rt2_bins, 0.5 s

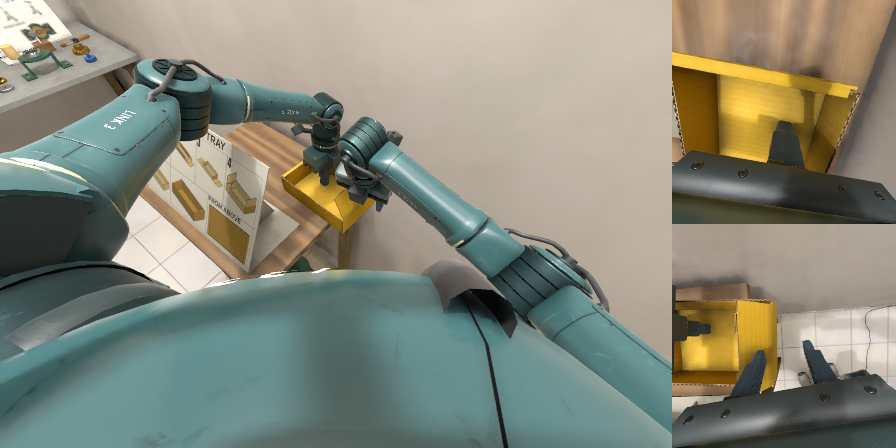R 469 99 92, 28 -4 -96, -13 -99 1, 51. L 556 246 15, -6 3 -100, 92 -39 -6, 0. Base. Head 22 56. Camera 92 25 553, 52 21 -83, 37 -93 0

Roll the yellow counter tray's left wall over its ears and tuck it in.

0 134 145 107 129 139 91 134 128 128 128 128 128 128 255 128 128 128 128 128
